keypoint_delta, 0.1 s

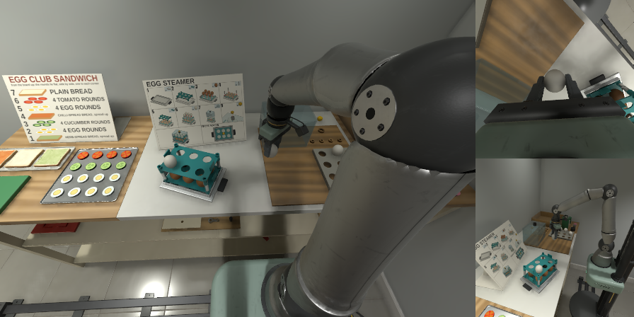R 120 470 446, 0 100 0, -70 0 -71, 41. Base. Head -2 49. Camera 627, 0 76 65, 100 0 0

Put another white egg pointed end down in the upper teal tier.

R449495506496500496501500503 E499500
